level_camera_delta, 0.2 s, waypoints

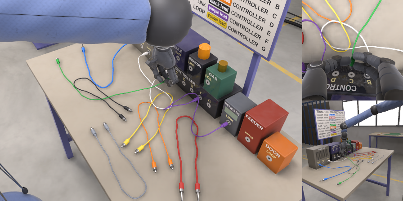R 60 825 950, 7 100 4, -57 1 82, 4, tips 0 -15 159, 15 9 160, -15 13 161. Base. Camera 874, 0 70 71, 100 0 0

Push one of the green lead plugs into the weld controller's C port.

R503504504500500499496t500513492i500491494m500489494 B500500500
